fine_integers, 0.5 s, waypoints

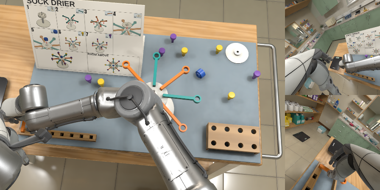R 772 -37 75, -1 0 -100, 71 71 0, 17, tips 16 34 134, 24 68 135, 6 67 135, -11 68 131. L 559 -49 483, 0 0 -100, -100 0 0, 104, tips 9 10 133, 25 -112 135, 6 -113 135, -11 -113 131. Base. Camera 258 -165 1165, 27 -23 -94, -64 -77 1
77219,-3668,7474,-11972,-28981,-5,1742,1579,3388,13436,2432,6766,13499,634,6733,13506,-1119,6805,13103,55896,-4862,48286,22217,-22207,-37,10370,877,991,13309,2492,-11246,13485,648,-11257,13531,-1139,-11321,13130,0,0,0

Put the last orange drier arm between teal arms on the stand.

77486,-3484,4427,-11588,-29184,15,1712,1568,3432,13451,2433,6769,13498,635,6685,13581,-1116,6734,13100,55882,-4858,48294,22219,-22211,-21,10370,877,992,13309,2492,-11245,13485,648,-11257,13531,-1139,-11321,13130,-6,-9,-1
